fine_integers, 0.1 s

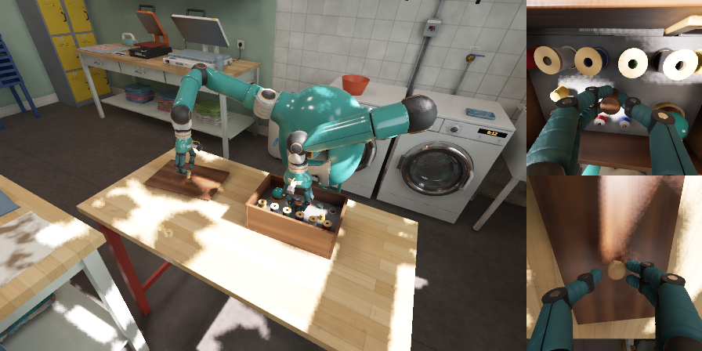R 415 -428 56, 6 1 -100, 98 16 6, 33, tips 0 -26 146, 12 24 147, -12 24 147. L 431 67 85, 0 9 -100, 2 -100 -9, 5, tips 0 11 145, 12 -10 146, -12 -12 146. Base. Camera 1074 253 679, -73 -36 -58, -46 89 3
41524,-42784,5575,20059,23659,727,3304,0,-2575,14570,1151,2442,14693,-1151,2437,14682,43079,6671,8522,-30506,-349,16,530,0,1148,14455,1152,-1019,14576,-1151,-1165,14584,0,0,0

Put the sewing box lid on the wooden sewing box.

41526,-42784,4175,20070,23624,724,3328,0,-2586,14567,1151,2454,14687,-1151,2495,14676,43083,6674,8535,-30508,-350,19,0,0,-1310,13069,1152,812,13681,-1151,924,13501,19,11,4
